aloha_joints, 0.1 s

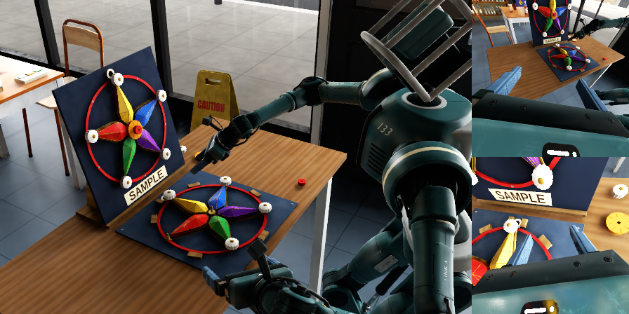R joints 67 46 -80 91 -145 56 62, 635 -256 84, 71 -4 -71, -6 -100 0, 74. L joints 5 62 28 91 -59 85 -64, 437 421 289, 50 -79 -36, -87 -48 -13, 110. Torso joints 363. Base. Camera 361 1120 975, 9 -84 -53, -100 -10 -1
[0.083, 1.091, 0.483, 1.587, -1.022, 1.484, -1.110, 1.00, 1.169, 0.810, -1.398, 1.585, -2.523, 0.977, 1.075, 0.67, 0.363, 0.000, 0.000, 0.000]

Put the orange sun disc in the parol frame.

[0.083, 1.091, 0.483, 1.588, -1.023, 1.483, -1.109, 1.00, 1.150, 0.912, -1.383, 1.613, -2.528, 0.981, 1.120, 0.67, 0.363, 0.000, 0.000, 0.000]
